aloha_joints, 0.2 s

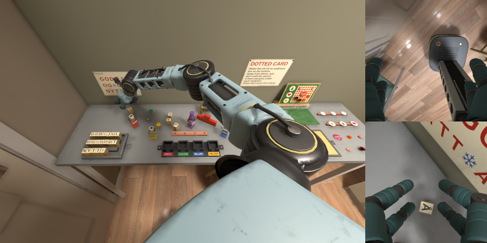R joints 84 30 -105 54 85 -38 110, 722 -242 79, 56 10 -82, 17 -99 0, 33, tips 19 -24 131, 19 24 131, -19 24 131, -19 -24 131. L joints 149 81 -117 141 120 -103 151, 282 259 297, 0 0 -100, 0 -100 0, 112, tips 19 66 131, 19 -66 131, -19 -66 131, -19 66 131. Torso joints 697. Base. Head -46 50. Camera 108 -54 593, 45 -46 -77, -71 -70 0
[2.606, 1.417, -2.049, 2.460, 2.093, -1.797, 2.637, 1.00, 0.019, 0.066, 0.131, 0.019, -0.066, 0.131, -0.019, -0.066, 0.131, -0.019, 0.066, 0.131, 1.464, 0.531, -1.836, 0.937, 1.482, -0.672, 1.923, 0.29, 0.019, -0.024, 0.131, 0.019, 0.024, 0.131, -0.019, 0.024, 0.131, -0.019, -0.024, 0.131, 0.697, 0.000, 0.000, 0.000, -0.794, 0.873]

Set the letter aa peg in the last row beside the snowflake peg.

[2.606, 1.417, -2.049, 2.460, 2.093, -1.797, 2.638, 1.00, 0.019, 0.066, 0.131, 0.019, -0.066, 0.131, -0.019, -0.066, 0.131, -0.019, 0.066, 0.131, 1.465, 0.532, -1.839, 0.940, 1.477, -0.670, 1.932, 0.29, 0.019, -0.024, 0.131, 0.019, 0.024, 0.131, -0.019, 0.024, 0.131, -0.019, -0.024, 0.131, 0.697, 0.000, 0.000, 0.000, -0.793, 0.873]
